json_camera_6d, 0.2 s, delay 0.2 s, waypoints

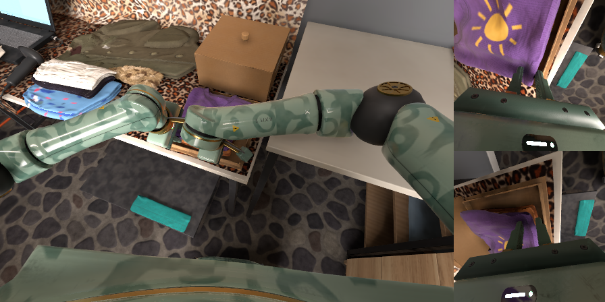R -17 -13 581, 12 15 98, -29 95 -11, 25. L -143 -51 604, 12 16 98, -30 95 -12, 26. Base. Head 5 60. Camera 558, 0 -50 -87
{"right": {"position": [-0.017, -0.013, 0.581], "rotation": [0.949, 0.274, -0.157, -0.292, 0.950, -0.110], "gripper": 0.025}, "left": {"position": [-0.143, -0.051, 0.604], "rotation": [0.947, 0.277, -0.164, -0.297, 0.948, -0.117], "gripper": 0.026}, "base": [0.000, 0.000, 0.000], "head": [0.089, 1.049]}

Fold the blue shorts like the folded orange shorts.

{"right": {"position": [-0.020, -0.018, 0.557], "rotation": [0.951, 0.271, -0.149, -0.294, 0.940, -0.172], "gripper": 0.025}, "left": {"position": [-0.144, -0.055, 0.585], "rotation": [0.949, 0.273, -0.157, -0.291, 0.950, -0.112], "gripper": 0.026}, "base": [0.000, 0.000, 0.000], "head": [0.090, 1.049]}
